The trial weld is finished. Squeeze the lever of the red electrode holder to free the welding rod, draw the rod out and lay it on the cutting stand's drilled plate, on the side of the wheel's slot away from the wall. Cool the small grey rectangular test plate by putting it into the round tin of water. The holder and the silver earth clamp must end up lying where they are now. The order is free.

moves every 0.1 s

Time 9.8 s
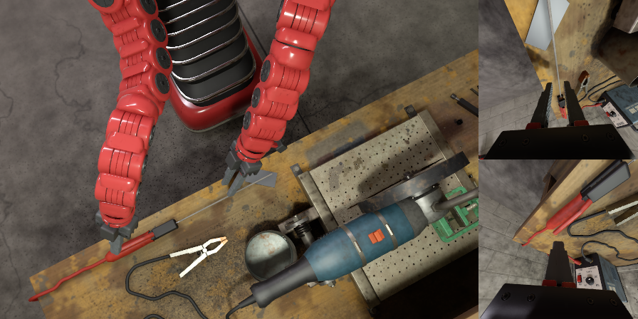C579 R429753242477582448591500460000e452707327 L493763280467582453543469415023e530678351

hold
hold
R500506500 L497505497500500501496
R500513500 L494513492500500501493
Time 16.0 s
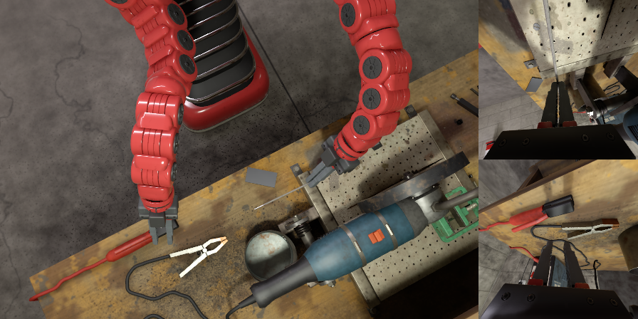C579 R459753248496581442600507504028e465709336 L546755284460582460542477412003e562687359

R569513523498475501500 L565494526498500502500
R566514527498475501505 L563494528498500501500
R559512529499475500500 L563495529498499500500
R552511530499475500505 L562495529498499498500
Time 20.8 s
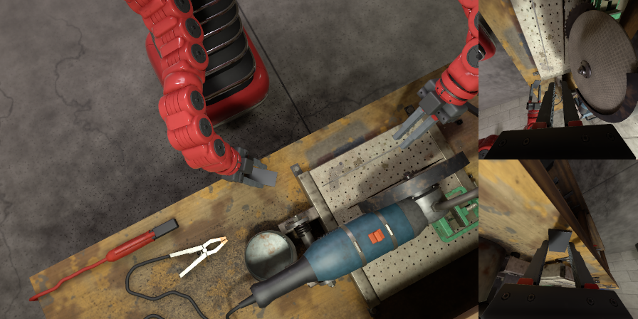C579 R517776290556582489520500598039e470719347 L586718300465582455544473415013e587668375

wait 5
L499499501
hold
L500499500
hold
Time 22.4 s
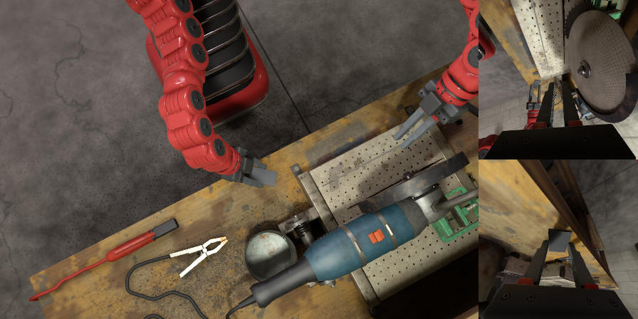C579 R517775290556582489520500598039e470719347 L586718300465582455544473415013e587668375

R500469494497503500500
R501464490494506501500
R501467485490511502500
R501470479487515503500
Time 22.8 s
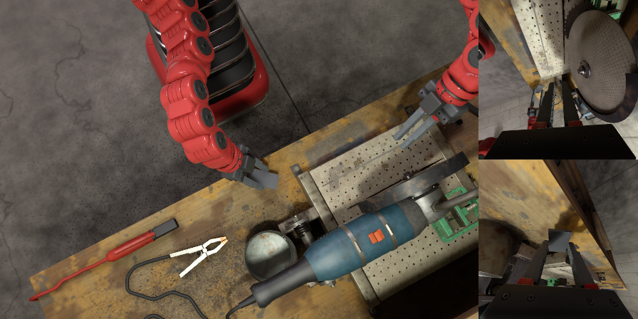C579 R517765286554582479527507596039e474716349 L586718300465582455544473415013e587668375

R499472476485517502500e521494522
R495469471483517501500
R489463467482516498500
R483458461483514497500
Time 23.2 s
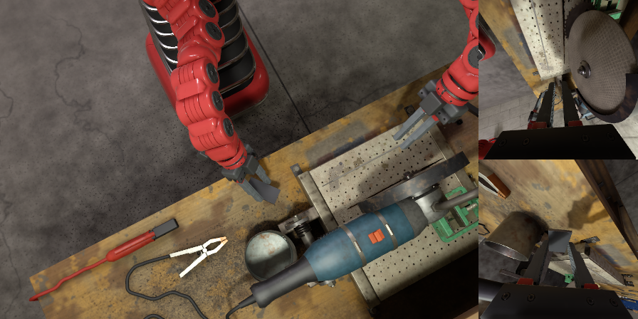C579 R516757278548578459541521589039e479714355 L586718300465582455544473415013e587668375

R480456455489512494500
R482458451497510494500
R489466449507509494500
R496473450514509497500
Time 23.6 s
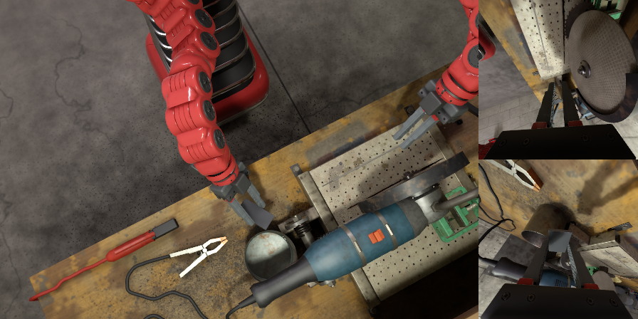C579 R511743261546572449554523581039e477709347 L586718300465582455544473415013e587668375

R503481456519510500500
R507487462520511502500
R508492469519512503500e482453433
R509497475518511504500e485451437
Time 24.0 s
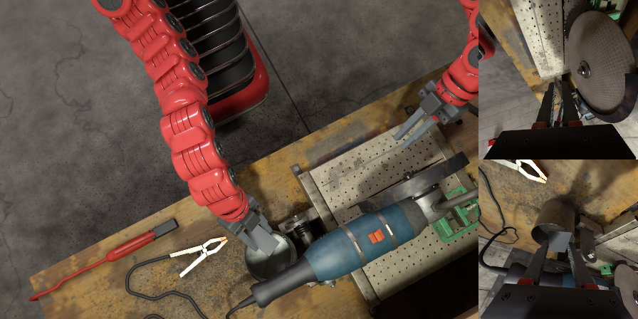C579 R514740249539583460563507577039e472694325 L586718300465582455544472415013e587668375

R509501478515510503500e490452445
R511504479510507502500e498456452
R513506479505505501500e505456462 L499499501
R513508482e513461469
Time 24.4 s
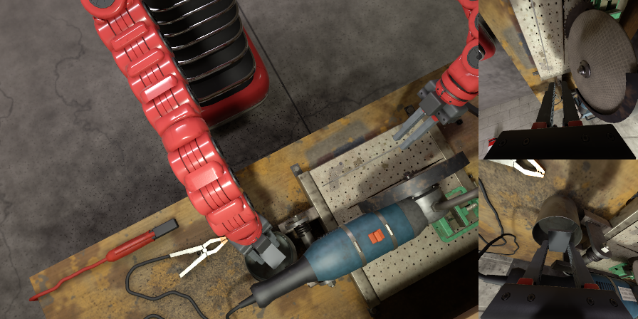C579 R517742242534588467568501573039e470681309 L586718300465582455544472415013e587668375

R513506485e519464476
R509502490500501499500e518474485
hold
R502497500
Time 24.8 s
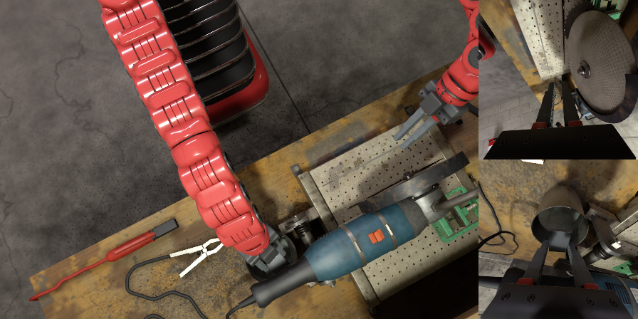C579 R521744237534588468569500572039e474672303 L586718300465582455544473415013e587668375

L498498501
hold
L498499501
R499499503 L499500501
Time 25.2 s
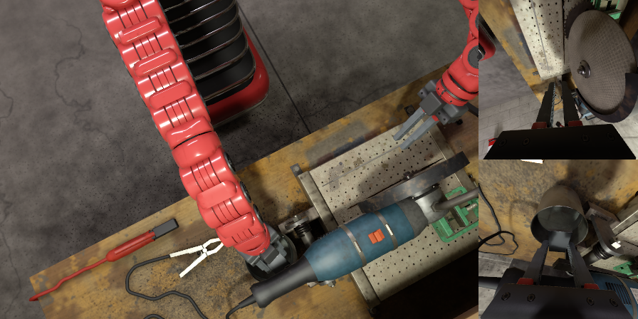C579 R521744237534588468569500572039e475671303 L586718300465582455544473415013e587668375

R499504503e503504500 L499505501e501503498
R498512503e503512500 L499512501e501511498
R498521503e504520500 L498522501e501520499
R498526503e504526500 L499528501e501525499
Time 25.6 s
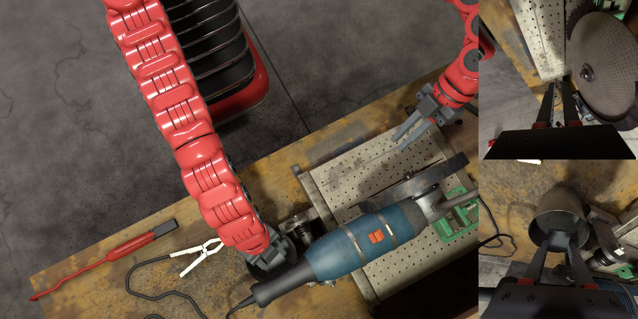C579 R522749237534588468569500572039e476674303 L586723300465582455544473415013e587671375

R498527502e504526500 L499529501e501525499
R499525503e503526500 L500526501e502525499
R499525503e503526500 L499525501e501525499
R498524504e501527500 L499525502e502526499
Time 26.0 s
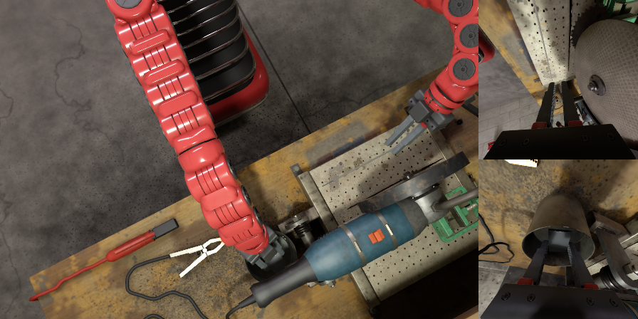C579 R522758237534588468569500572039e476683303 L586732300465582455544473415013e587680375

R498524503e501527500 L498525501e501525498
R498524503e501528500 L499526501e502525498
R498522503e500526500 L499523501e502523498
R498515503e499521500 L499516501e502517499
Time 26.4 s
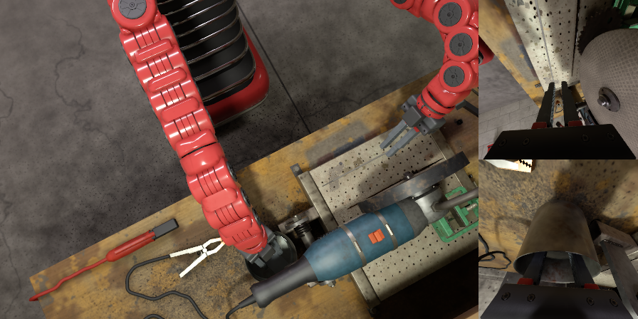C579 R521766237534588468569500572039e476692303 L586741300465582455544473415013e587689375

R498507503
hold
hold
hold
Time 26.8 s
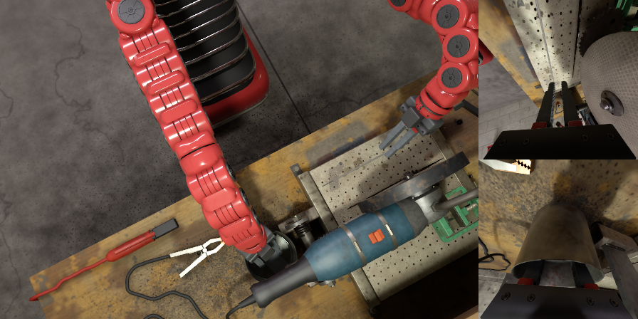C579 R521767237534588468569500572039e475695303 L586742300465582455544473415013e587691375

hold
R499499503500500500510 L499500501
R499499503500500500508
hold
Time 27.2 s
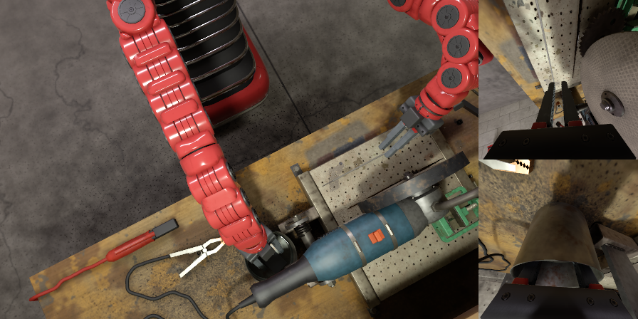C579 R522767237534588468569500572047e475695303 L586742300465582455544473415013e587691375

hold
R498496503
R496488504
R494478506e488495502
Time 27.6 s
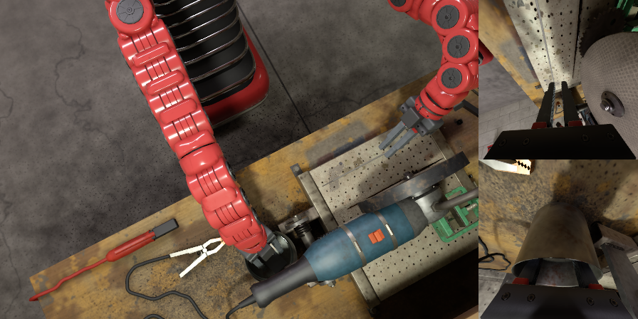C579 R521766237534588468569500572047e475694303 L586742300465582455544473415013e587691375

R493465509
R490457512
R489448513
R489446515
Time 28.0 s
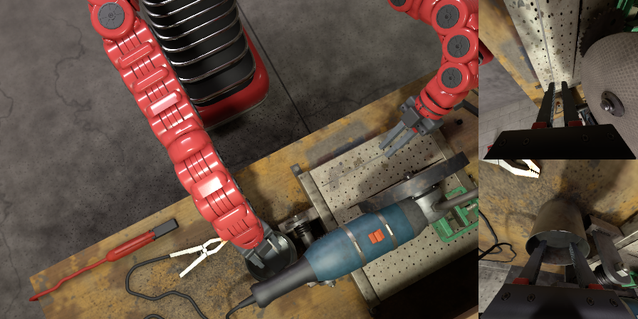C579 R519752240534588467569500572047e470694306 L586742300465582455544473415013e587691375

R489446517
R490451518
R491461517 L499499501
R494471513
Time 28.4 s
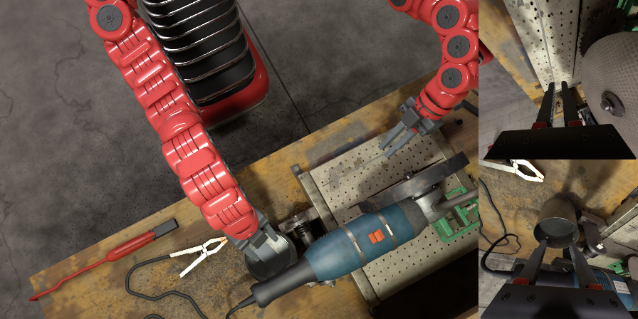C579 R515737245534588467570500572047e469692310 L586742300465582455544473415013e587691375

R497482508
hold
hold
hold
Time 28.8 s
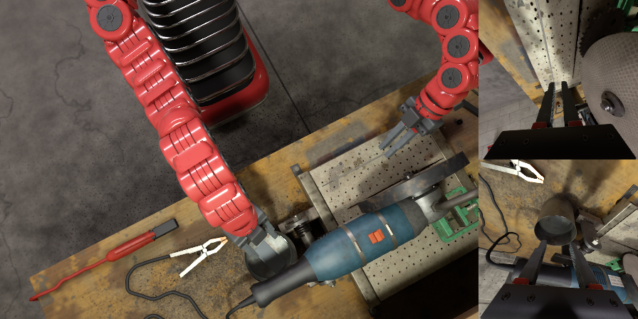C579 R515734246534588467569500572047e469690310 L586742300465582455544473415013e587691375

hold
hold
hold
R500499502
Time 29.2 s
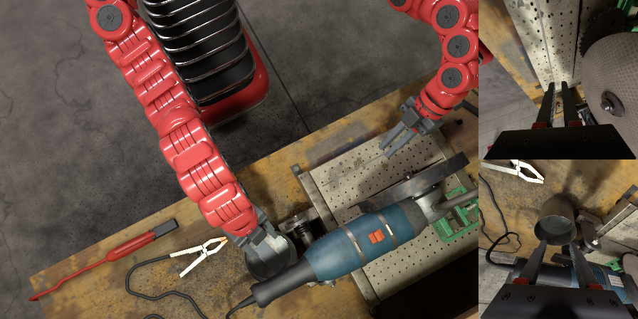C579 R515734246534588468569500572047e469690310 L586742300465582455544473415013e587691375

hold
hold
hold
hold
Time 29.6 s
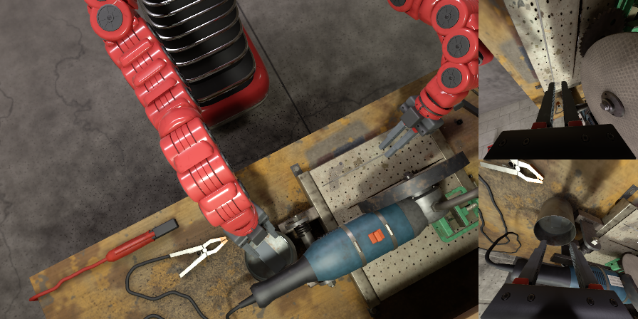C579 R515734247534588468569500572047e469690310 L586742300465582455544473415013e587691375

hold
hold
hold
hold
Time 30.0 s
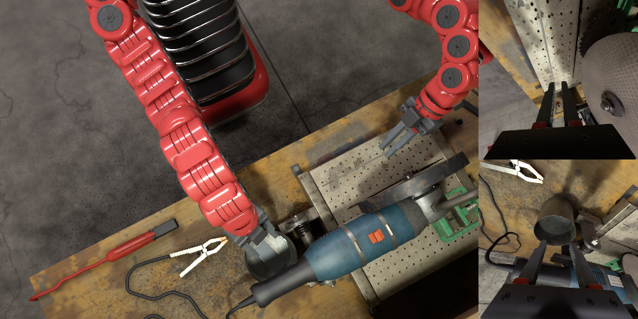C579 R515734247534588468569500572047e469690310 L586742300465582455544473415013e587691375

hold
hold
hold
hold
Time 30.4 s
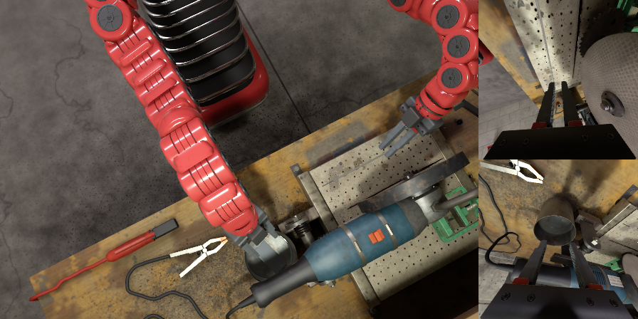C579 R515734247534588468569500572047e469690310 L586742300465582455544473415013e587691375

hold
hold
hold
hold
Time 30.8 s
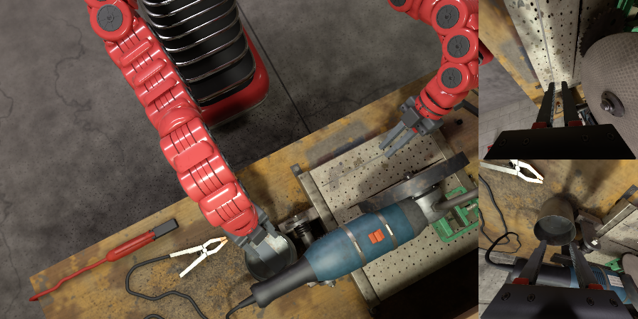C579 R515734247534588468569500572047e469690310 L586742300465582455544473415013e587691375

done
